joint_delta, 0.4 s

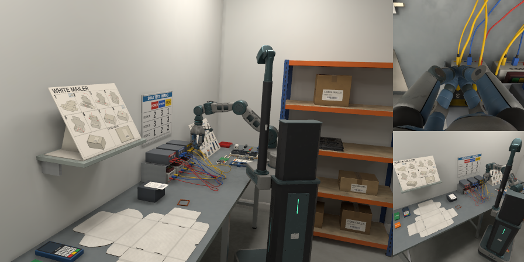R joints -9 -56 42 63 0 73 -43, 436 479 161, 1 3 -100, -31 95 3, 0, tips 0 -7 160, 9 0 160, 0 8 160, -9 0 161. Torso joints 583. Base. Camera -1811 790 731, 97 -13 -20, -13 -99 3

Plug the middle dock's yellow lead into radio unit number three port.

R502498498503500500500513t500489498i509500497m500510498r491500497 B500500500
